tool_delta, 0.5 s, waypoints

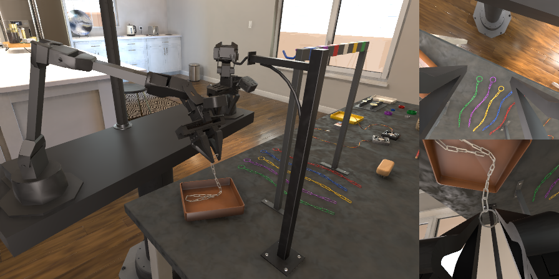R 19 339 612, 42 75 -51, 73 6 68, 22. L 50 307 871, -3 100 2, 63 0 78, 66. Camera 483, 1 42 91, 100 -1 0

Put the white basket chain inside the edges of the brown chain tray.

R546499572499528500495 L500500500500500500500
